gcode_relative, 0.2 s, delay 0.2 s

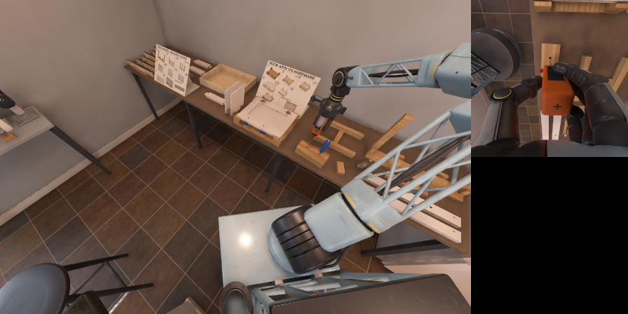R 592 -344 264, 1 -1 -100, 69 -73 2, 35, tips 0 -23 174, 30 15 176, 0 36 179, -30 -1 174. Base. Head -8 56. Camera 11 193 922, 56 -7 -83, -13 -99 0

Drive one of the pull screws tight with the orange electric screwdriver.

G91 G1 X2.3 Y2.4 Z4.9 A0.0 B0.0 C0.0 S20.7
